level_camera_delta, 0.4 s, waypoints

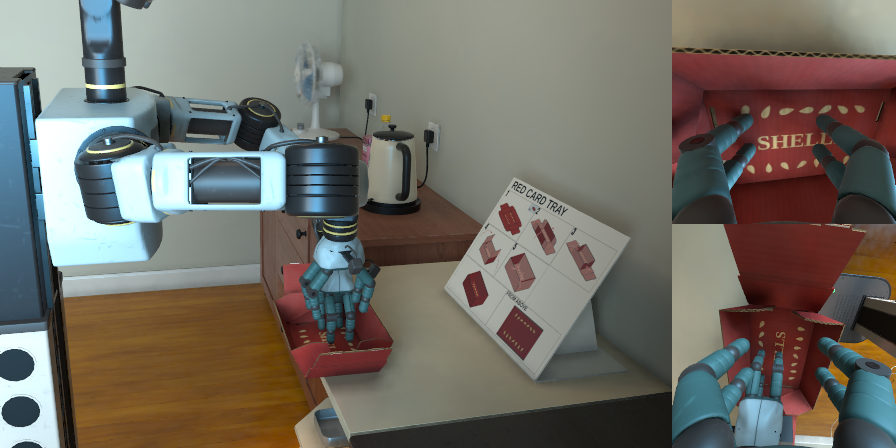R 15 532 1158, -1 100 8, -94 2 -34, 70, tips 18 -43 131, 19 43 131, -19 44 131, -19 -43 132. L 14 635 1265, 3 99 -13, 22 -14 -96, 65, tips 19 41 131, 19 -40 131, -19 -40 131, -19 41 131. Base. Camera 658, 1 31 95, 100 -3 0

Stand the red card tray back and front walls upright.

R504526507498514501500t500500500i500500500m500500500r500500500 L500507499497500499501t500500500i500498500m500501501r500500500 B500500500
